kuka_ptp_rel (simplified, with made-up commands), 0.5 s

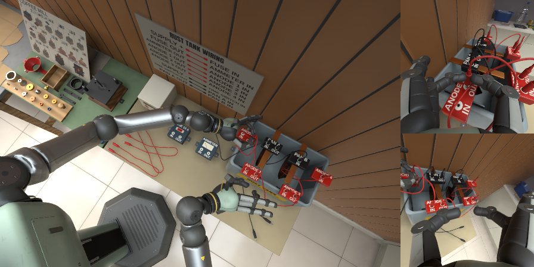R joints 59 32 -72 116 22 -94 108, 666 -113 1162, 88 -19 -44, 11 -81 58, 22, tips 0 -21 129, 23 101 131, 0 19 131, -23 95 135. L joints 44 21 -39 68 -27 -7 130, 811 47 1036, 73 -62 -29, -65 -76 0, 5, tips 0 14 129, 23 -76 146, 0 -9 132, -23 -76 145. Torso joints 821. Base. Camera 506 -62 1969, 13 23 -96, 87 -50 -1

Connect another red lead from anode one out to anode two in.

R: PTP_REL {A1 -0.06, A2 -0.06, A3 0.10, A4 -0.10, A5 0.00, A6 0.05, A7 -0.10}
R: GRIP(21.5)
L: PTP_REL {A1 -0.16, A2 -0.24, A3 -0.07, A4 -0.66, A5 0.40, A6 0.66, A7 -0.58}
L: GRIP(0.0)
L: SET_thumb({thumb_x 0.0, thumb_y -7.8, thumb_z -6.4})
L: SET_index({index_x 0.0, index_y -0.7, index_z -0.9})
L: SET_middle({middle_x 0.0, middle_y 10.3, middle_z -11.6})
L: SET_ring({ring_x 0.0, ring_y -1.2, ring_z -0.6})
